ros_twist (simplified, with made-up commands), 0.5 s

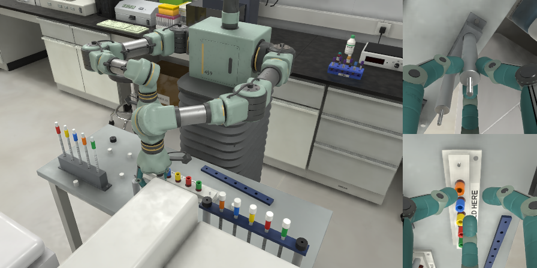R 446 -73 159, 0 0 -100, -87 50 0, 32, tips 0 -24 146, 20 12 147, -21 12 147. L 633 87 142, 0 0 -100, 50 86 0, 16, tips 0 16 146, 14 -8 146, -14 -8 146. Base. Camera 1181 557 831, -71 -42 -57, -51 86 1

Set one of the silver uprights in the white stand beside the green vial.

right_twist: {linear: {x: 0.061, y: 0.024, z: 0.036}, angular: {x: 0.00, y: 0.00, z: 0.00}}
right_gripper: {position: 0.032}
right_thumb: {thumb_x: 0.000, thumb_y: 0.000, thumb_z: 0.000}
right_index: {index_x: 0.000, index_y: 0.000, index_z: 0.000}
right_middle: {middle_x: 0.000, middle_y: 0.000, middle_z: 0.000}
left_twist: {linear: {x: -0.113, y: 0.060, z: 0.119}, angular: {x: 0.00, y: 0.00, z: 0.56}}
left_gripper: {position: 0.001}
left_thumb: {thumb_x: 0.000, thumb_y: 0.000, thumb_z: 0.000}
left_index: {index_x: 0.000, index_y: 0.000, index_z: 0.000}
left_middle: {middle_x: 0.000, middle_y: 0.000, middle_z: 0.000}
cmd_vel: {linear: {x: 0.000, y: 0.000}, angular: {z: 0.000}}
